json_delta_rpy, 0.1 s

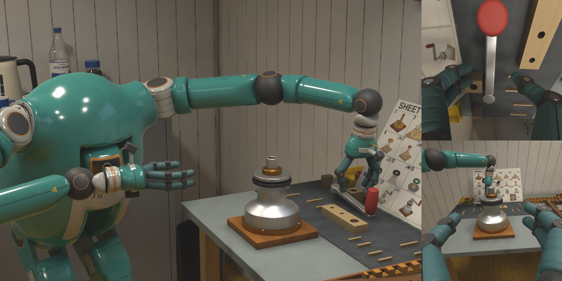R 456 -2 189, 38 93 -1, 93 -38 1, 95, tips 0 -57 146, 12 56 146, -12 55 146. L 604 476 74, -15 5 -99, -34 -94 0, 58, tips 0 38 146, 12 -37 147, -12 -37 147. Base. Camera 1582 -924 659, -72 65 -26, 67 74 -2

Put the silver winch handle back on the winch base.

{"right": {"grip": 0.76}, "left": {"position": {"x": -0.9, "y": 0.8, "z": -7.0}, "grip": 0.37, "middle": {"middle_x": 0.0, "middle_y": 1.0, "middle_z": 0.0}}}
